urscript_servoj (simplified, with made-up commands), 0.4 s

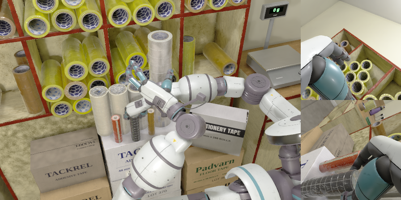R joints 138 -12 -91 70 78 -49 -4, 735 474 1038, 47 3 -88, 6 100 6, 28, tips 22 23 153, 22 90 154, 8 54 90. L joints 88 82 20 140 42 -90 123, 443 451 1517, 97 -19 13, -14 -93 -33, 119, tips 21 13 152, 30 -130 154, 6 -130 154. Torso joints 307. Camera -419 690 2122, 74 -20 -64, -29 -96 -4
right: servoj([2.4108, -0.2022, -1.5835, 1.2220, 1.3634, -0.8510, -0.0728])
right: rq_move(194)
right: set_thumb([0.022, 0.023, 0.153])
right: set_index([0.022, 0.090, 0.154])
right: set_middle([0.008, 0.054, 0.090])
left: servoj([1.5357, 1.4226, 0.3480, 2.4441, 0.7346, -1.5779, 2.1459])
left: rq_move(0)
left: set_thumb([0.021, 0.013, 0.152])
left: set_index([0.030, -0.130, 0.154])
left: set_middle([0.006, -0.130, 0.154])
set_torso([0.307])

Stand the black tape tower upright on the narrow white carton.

right: servoj([2.4261, -0.2051, -1.5587, 1.2068, 1.3840, -0.8733, -0.0950])
right: rq_move(226)
right: set_thumb([0.023, 0.039, 0.151])
right: set_index([0.024, 0.075, 0.151])
right: set_middle([0.008, 0.054, 0.083])
left: servoj([1.5364, 1.4235, 0.3482, 2.4445, 0.7355, -1.5783, 2.1464])
